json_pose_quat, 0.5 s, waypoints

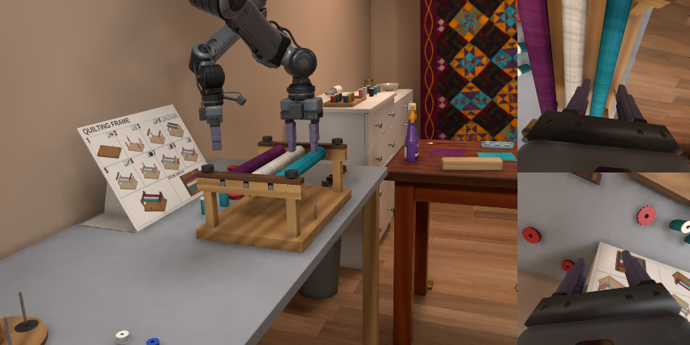R 278 -210 943, 0 0 -100, 1 100 0, 66. L 66 127 985, 0 1 -100, -86 51 0, 48. Base. Camera 293 1357 1262, -9 -96 -26, -99 11 -6
{"right": {"position": [0.278, -0.210, 0.943], "rotation": [0.001, -0.006, -1.000, 0.000], "gripper": 0.066}, "left": {"position": [0.066, 0.127, 0.985], "rotation": [0.001, -0.493, 0.870, 0.003], "gripper": 0.048}, "base": [0.000, 0.000, 0.000]}

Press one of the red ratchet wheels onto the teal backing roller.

{"right": {"position": [0.254, -0.141, 0.889], "rotation": [-0.001, 0.277, -0.961, 0.001]}, "left": {"position": [0.066, 0.126, 0.985]}}
